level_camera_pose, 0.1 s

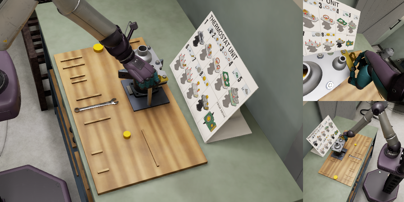R 34 1123 1070, 7 99 13, 88 0 -48, 9, tips 17 30 106, 18 64 107, 7 43 74, -10 40 66, -21 39 60. Base. Camera 2104, 4 75 66, 100 -5 0
R508781517507599513588500452009t500500500i500500500m500500500r500500500l500500500 B500500500

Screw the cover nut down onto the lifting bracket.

R509781518508599513587500450004t501502499i500498499m500501500r500500499l500500499
